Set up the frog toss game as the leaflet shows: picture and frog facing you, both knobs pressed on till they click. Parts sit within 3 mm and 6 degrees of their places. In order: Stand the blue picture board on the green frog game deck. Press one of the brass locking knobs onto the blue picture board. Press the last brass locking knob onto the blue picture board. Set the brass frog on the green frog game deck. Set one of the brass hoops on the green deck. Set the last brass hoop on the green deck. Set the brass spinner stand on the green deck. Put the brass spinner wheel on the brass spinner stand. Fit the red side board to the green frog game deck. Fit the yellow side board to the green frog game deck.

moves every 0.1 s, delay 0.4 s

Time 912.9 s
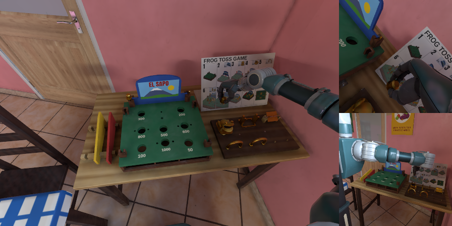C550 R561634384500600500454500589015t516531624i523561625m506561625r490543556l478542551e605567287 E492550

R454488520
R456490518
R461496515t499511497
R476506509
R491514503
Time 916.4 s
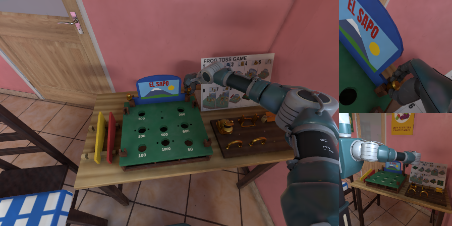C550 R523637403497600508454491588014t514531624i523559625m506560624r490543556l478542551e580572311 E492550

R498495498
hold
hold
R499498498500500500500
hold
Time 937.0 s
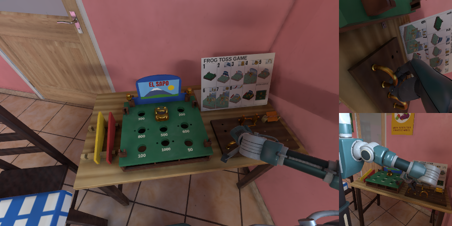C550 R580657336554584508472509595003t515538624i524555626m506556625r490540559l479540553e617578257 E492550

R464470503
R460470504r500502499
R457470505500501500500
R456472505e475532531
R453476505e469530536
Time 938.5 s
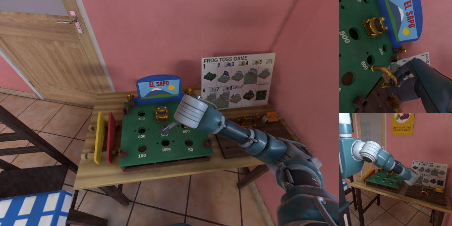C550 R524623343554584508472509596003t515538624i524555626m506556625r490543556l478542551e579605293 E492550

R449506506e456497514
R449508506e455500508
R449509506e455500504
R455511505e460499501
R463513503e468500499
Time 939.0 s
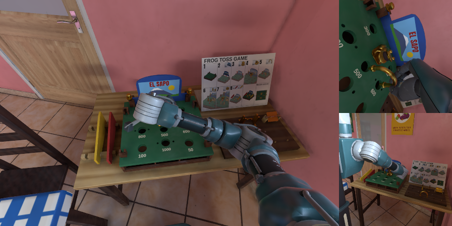C550 R496624347555583508472509596003t515538624i524556626m506556625r490543556l478542551e555604306 E492550

R478517502
R492518500
R499512499
hold
hold
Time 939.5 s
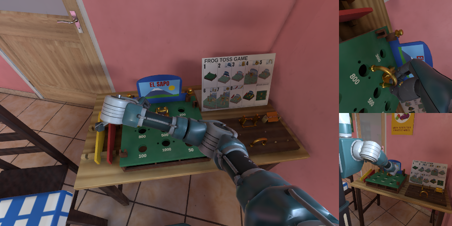C550 R472630350555583508473509596003t515538624i524555626m506556625r490543556l478542551e533604308 E492550

R500499499500500501500
hold
R500500498500500504500t502513495i498491497
R500502497500499507500
R501502497500499507500
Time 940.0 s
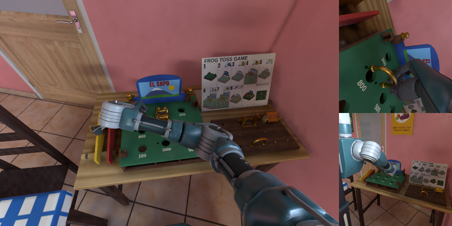C550 R470635350554584508472509596003t515538624i524555626m506556625r490543556l478542551e531605307 E492550

R501501498500500506500
R500502499
R499503499
R499504499
R499505499
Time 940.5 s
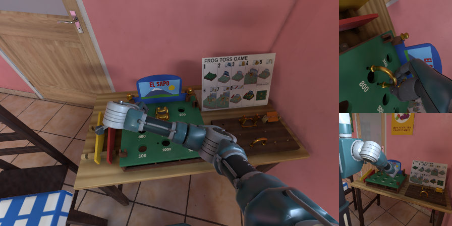C550 R470636350547588508471507595003t516538624i524555626m506556625r490543556l478542551e534607305 E492550

R500505499
R500504499
R499505499
R499505498
R499505498
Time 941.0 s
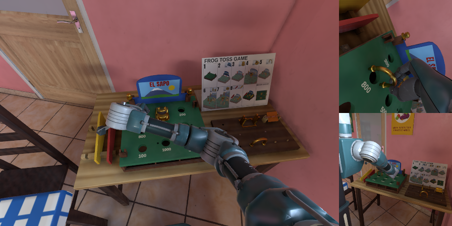C550 R470639350545589508471506595003t516538624i524555626m506556625r490543556l478542551e535609304 E492550

R500504499
hold
hold
Rt501508498i499495498m500497499
Rt500501500i500499500m500499500
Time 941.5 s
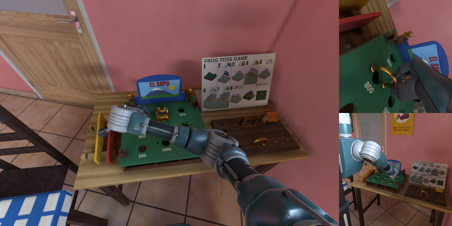C550 R470642349545589508471506595003t516538624i524555626m506556625r490543556l478542551e536610303 E492550

Rt500499500i500501500m500501500
Rt500499500i500502500m500502500
Rt500498500i500502500m500502500
Rt500498500i500503500m500503500
R499500499t500492500i500510500m500508500r500499502l500499502
Rt500491500i499511500m500511500r500499504l500499503
Rm500507500r500497505l501497504
Rt500496500i500503500r500499506l501499505
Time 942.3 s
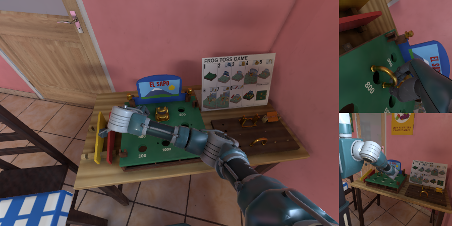C550 R470642350545589508471506595007t515536625i524557626m506558625r490543556l478542551e536610303 E492550

hold
Rr500500504l500500503
R499494499r500500502
R497484498
R502478497t500498500i500502500m500502501r500500501l500500501
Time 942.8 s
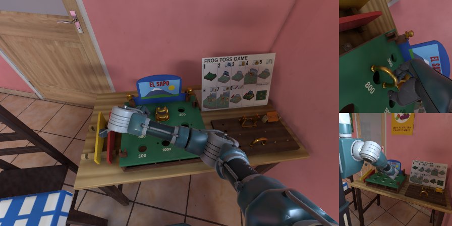C550 R470642350545589508471506595027t515526625i524569626m506568625r490540562l479539556e536610303 E492550

R516482497m500502501
R533489497500500499500m500502500e530497502
R546497496500500498500e542499498
R552502495e548500492
R553503495499500498500
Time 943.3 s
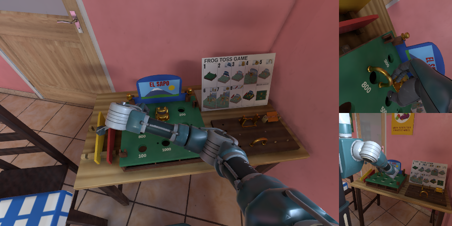C550 R470637349545589508471506595029t515525625i524569626m506569625r490541566l478539559e536609304 E492550

R553503495
R553503495500500498500
R553502495
R553502495500500498500e549487480
R553503495e548483478
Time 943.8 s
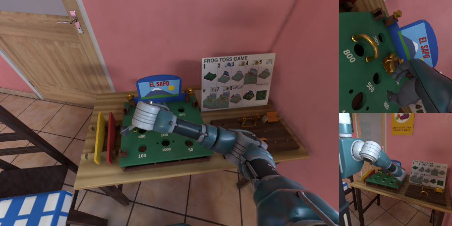C550 R494635348546588508471507595032t515524625i524570626m506571625r490540566l478539560e558608302 E492550

R553503496500501498500e546481475
R553503495500500498500
R553502495500500498500
R553502495500500498500
R553502496500500498500
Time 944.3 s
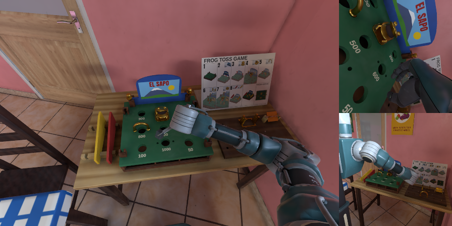C550 R523637346549587508471508595032t515524625i524570626m506571625r490540566l478539560e584603291 E492550

R553502496500500498500
R553502495
R553502495500500499500
R553502496500500498500
R553503496
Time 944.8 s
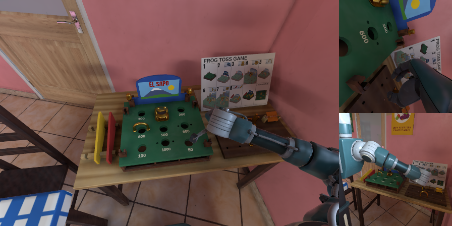C550 R553639344552585508471509595032t515524625i524570626m506571625r490540566l478539560e606589274 E492550

R553503495500500498500
R553503495
R551504495500500499500
R542507496500500499500
R526515498
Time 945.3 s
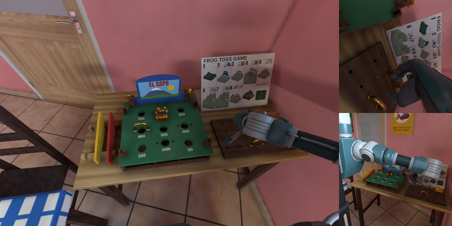C550 R582640342554584507471510595032t515524625i524570626m506571625r490540566l478539560e618568260 E492550

R511516499
R502509499
R499501499
R499499499
hold
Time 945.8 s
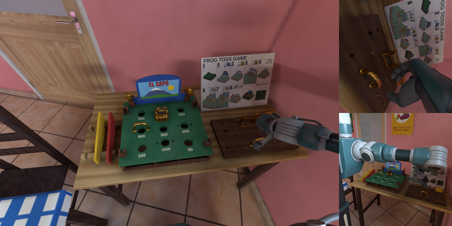C550 R606645341555583507472511595032t515524625i524570626m506571625r490540566l478539560e620555254 E492550

hold
hold
R499499500
hold
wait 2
R502507497500501500500
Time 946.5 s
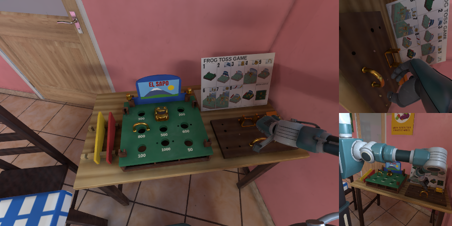C550 R607647340556583507472511595032t515524625i524570626m506571625r490540566l478539560e620556254 E492550

R505515496501502501500
R505519496
R504518497
R503517499
R503514500
R501508499
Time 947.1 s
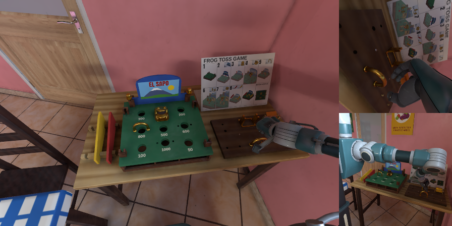C550 R608651340555583507473510596032t515524625i524570626m506571625r490540566l478539560e620558254 E492550

hold
hold
Rt500504500i500495500m500497500
Rt500506500i500493500m500495500
Rt500506500i500493500m500495500
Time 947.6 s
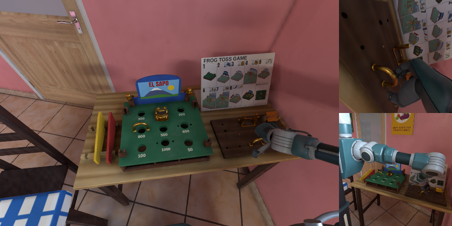C550 R610659340555583507473510596032t515524625i524570626m506571625r490540566l478539560e620563255 E492550

Rt500505500i500493500m500495500
Rt500504500i500493500m500495500
Rt500505500i499493499m500495500
Rt500505500i499492499m500495500
Rt500505500i500498500m500495500
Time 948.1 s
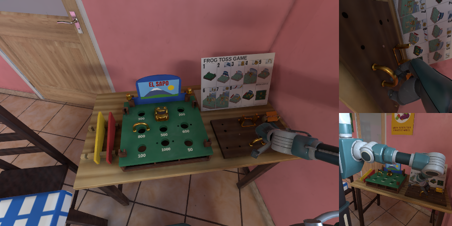C550 R610659340555583507473510596020t515529625i524563626m506566625r490540566l478539560e620563255 E492550

Rt500501500m500495500
Rm500495500
Rt500503499i499497499m500499499
Rt501509497i499494498m500498498r500500499l501500499
Rt501514495i498492497m500496497r500500497l501500497
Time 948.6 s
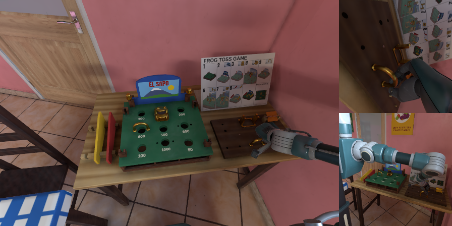C550 R610659340555583507473510596007t515535625i524556626m506558626r490540566l478539560e620563255 E492550

Rt501512497i499493498
Rt501510497r500500497l501500497
Rr500500497l501500497
Rr500500497
hold
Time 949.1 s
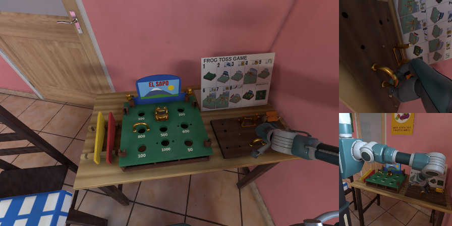C550 R610659339555583507473510596004t515537624i524555626m506556625r490540564l479539558e620563255 E492550

Rr500500497l500500498
R499497499
R499488499
R498478499r500501498l500501499
R496473500
R491473500t501512496i497493497m499495498l500501499
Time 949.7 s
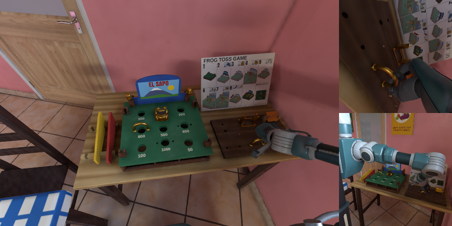C550 R610659339555583507473510596003t515537624i525554626m507556625r490540560l479539554e620563255 E492550

R477476503t501513496i497492497m499494498r499501499l500501499
R464479506t502514495
R453481509r499502499l500501499
R450482509
R448485509i498491496e492531519
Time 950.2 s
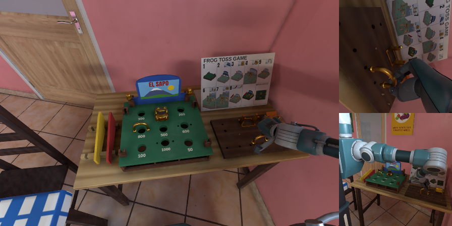C550 R608649340555583507473510596003t515538624i525555626m506556625r491541557l479540552e620556254 E492550

R448487509
R447488510
R447490510
R446491510
R446492509
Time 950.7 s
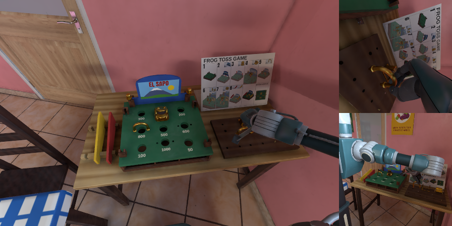C550 R585639345555583507473510596002t515538624i524555626m506556625r490543556l478542551e618568260 E492550

R446493509e467527535
R447492510500499500500
R447492510
R447493509
R450495508
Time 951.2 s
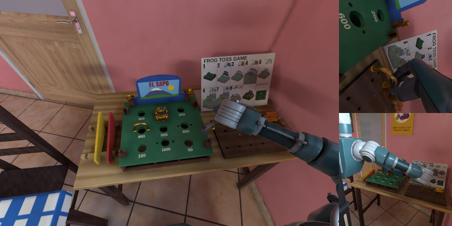C550 R556634350555583507473510596002t515538624i524555626m506556625r490543556l478542551e605589277 E492550

R457499507
R473509504t501512496
R489516502
R498513499
hold
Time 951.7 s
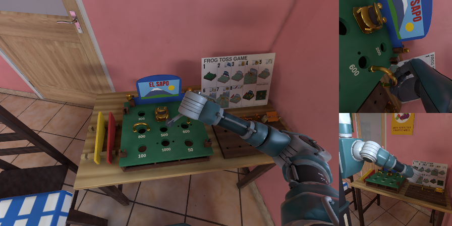C550 R528631356555583507472510596002t515538624i524555626m506556625r490543556l478542551e583599295 E492550

hold
hold
hold
R499499499500500501500
R500499499500500505500
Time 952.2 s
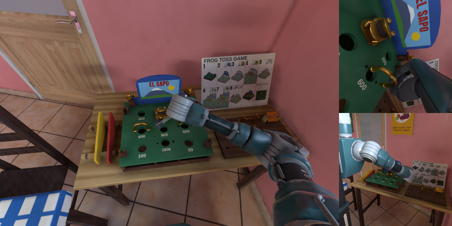C550 R521636357555583507472510596002t515538624i524555626m506556625r490543556l478542551e577603297 E492550

R500500499499501509500
R501501498498501509500
R500501498499501508500
R500502499500501505500
R500502499500500502500
R499503499e503498500
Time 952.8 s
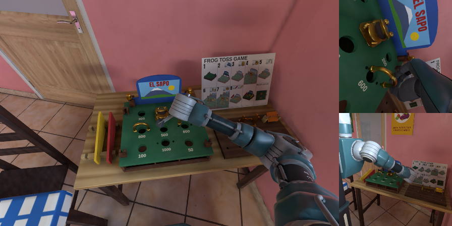C550 R521636357549587506472509596002t515538624i524555626m506556625r490543556l478542551e579603295 E492550

R499504499
R499504499
R499505499
R499505499
R499505499
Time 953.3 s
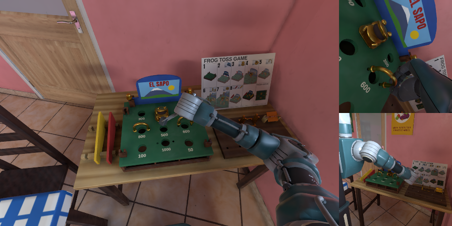C550 R521638357542590505472508596002t515538624i524555626m506556625r490543556l478542551e581603293 E492550

R499504499
R499504498
hold
hold
hold
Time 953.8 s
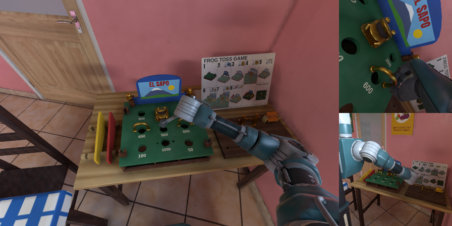C550 R521641357542590505472508596002t515538624i524555626m506556625r490543556l478542551e581604292 E492550

hold
hold
R499500499
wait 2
Rt500508497i498494498m500496498
Rt500502500i500499500m500499500
Rt500499500i500501500m500501500
Rt500499500i500501500m500502500
Rt500498500i500502500m500502500
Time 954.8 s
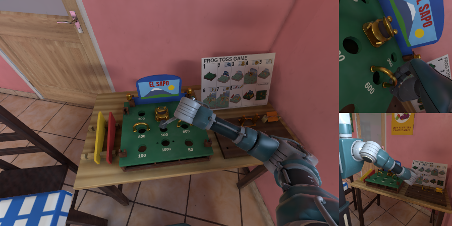C550 R521642357542590505472508596004t515537624i525556626m505556625r490543556l478542551e581605292 E492550

Rt500498500i500503500m500503500
Rt500494500i500509500m500507500r500499502l500499501
Rt501490500i499511500m500511500r501497503l501498505
Rm501508500r500498506l500499504
Rr500499504l501498504
Rl501499504
Rr500500502l501500504
R499497499r500500502
